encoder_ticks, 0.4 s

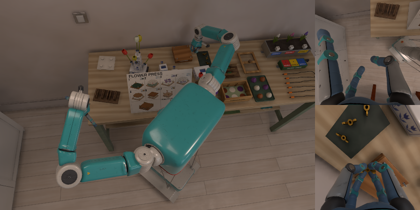R joints 45 98 -75 77 109 -63 -64, 341 -673 75, -1 0 -100, 64 77 0, 9, tips 0 -11 123, 11 0 123, 0 12 123, -11 0 123. L joints 91 78 -47 112 -79 104 -33, 423 298 411, 33 0 -94, -1 -100 0, 24, tips 0 19 123, 94 0 110, 0 -18 123, -96 0 108. Torso joints 511. Base. Camera -118 429 1390, 26 -37 -89, -77 -64 4
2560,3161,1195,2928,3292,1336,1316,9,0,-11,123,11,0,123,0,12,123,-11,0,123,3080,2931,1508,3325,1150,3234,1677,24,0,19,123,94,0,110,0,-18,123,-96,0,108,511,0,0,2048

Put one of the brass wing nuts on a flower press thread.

2702,2989,1224,2766,3209,1194,978,0,0,-3,119,0,0,118,0,2,118,-2,0,118,3078,2932,1508,3326,1150,3232,1677,24,0,18,123,97,0,108,0,-19,123,-97,0,109,512,0,0,2048
